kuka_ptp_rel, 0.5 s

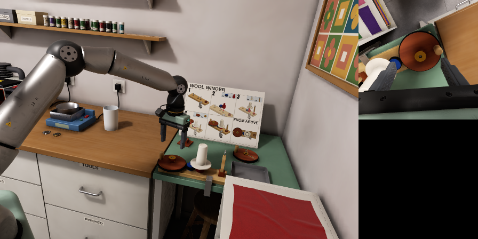R joints -22 42 -39 77 27 70 146, 642 -11 913, 1 0 -100, -26 97 0, 80. Torso joints 413. Base. Camera 77 -615 1338, 65 67 -37, 74 -67 8

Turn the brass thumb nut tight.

PTP_REL {A1 -0.85, A2 -6.23, A3 -2.12, A4 2.58, A5 -2.99, A6 3.19, A7 -0.92}
